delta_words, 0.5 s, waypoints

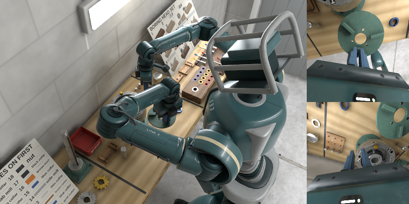R -37 1027 969, -2 100 -1, 2 -1 -100, 21. L 49 1056 813, -3 100 5, 85 0 53, 8. Base. Camera 1219, 0 76 65, 100 0 0

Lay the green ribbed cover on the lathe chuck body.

R right 4 down 91 away 77 tipaway 1 ccw 14 tipright 1 L left 86 up 41 away 72 ccw 45 tipright 2 close 8 B500500500
